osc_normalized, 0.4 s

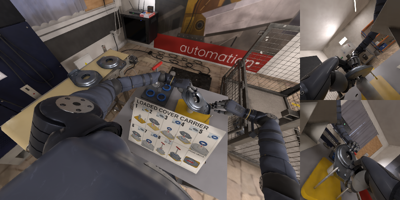R 619 -73 806, 12 62 -77, -14 78 60, 19, tips 15 30 125, 24 64 126, 6 64 125, -10 40 66, -22 39 60. L 580 88 856, 18 -70 -70, -6 70 -71, 18, tips 15 -31 124, 24 -65 125, 7 -64 124, -10 -44 56, -22 -42 50. Base. Head 38 54. Camera 108 44 1356, 46 36 -81, 62 -79 0

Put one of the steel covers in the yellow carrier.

[0.000, 0.005, -0.004, 0.000, 0.000, 0.000, 0.60, 0.000, 0.000, 0.000, 0.000, 0.000, 0.000, 0.000, 0.000, 0.000, 0.000, 0.000, 0.000, 0.000, 0.000, 0.000, 0.000, 0.004, -0.003, -0.007, -0.004, 0.000, 0.94, 0.000, 0.000, 0.000, 0.000, 0.000, 0.000, 0.000, 0.000, 0.000, 0.000, 0.000, 0.000, 0.000, 0.000, 0.000, 0.000, 0.000, 0.000, 0.000, 0.000]
